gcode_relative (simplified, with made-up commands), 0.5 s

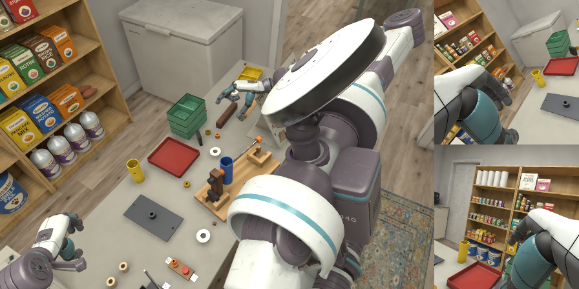R 487 -311 1068, 37 56 -74, 81 20 55, 59, tips 21 3 153, 21 112 155, 9 54 93. L 532 435 1151, 15 -15 -98, -77 60 -22, 47, tips 21 -24 153, 33 -91 155, 9 -92 155. Base. Camera -5 470 1907, 39 -52 -76, -84 -54 -6

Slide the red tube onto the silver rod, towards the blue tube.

T1 G91 G1 X4.8 Y-9.7 Z6.7 A-7.2 B-9.3 C3.4 S58.9
T2 G91 G1 X0.0 Y0.0 Z0.0 A0.0 B0.0 C0.0 S46.9
